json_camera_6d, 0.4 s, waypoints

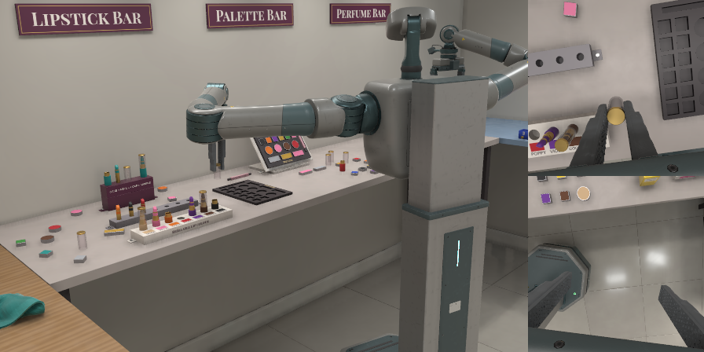R 745 -313 2259, 3 97 26, 89 -15 42, 128. L -165 -32 1944, -2 95 33, 75 -20 63, 24. Base. Camera 622, -3 -96 -26
{"right": {"position": [0.745, -0.313, 2.259], "rotation": [-0.447, -0.217, 0.868, 0.894, -0.145, 0.424], "gripper": 0.128}, "left": {"position": [-0.165, -0.032, 1.944], "rotation": [-0.662, -0.253, 0.705, 0.749, -0.204, 0.630], "gripper": 0.024}, "base": [0.000, 0.000, 0.000]}

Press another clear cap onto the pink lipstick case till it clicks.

{"right": {"position": [0.745, -0.313, 2.259], "rotation": [-0.447, -0.218, 0.868, 0.894, -0.146, 0.424], "gripper": 0.128}, "left": {"position": [-0.271, 0.007, 1.813], "rotation": [-0.664, -0.271, 0.697, 0.747, -0.195, 0.636], "gripper": 0.000}, "base": [0.000, 0.000, 0.000]}
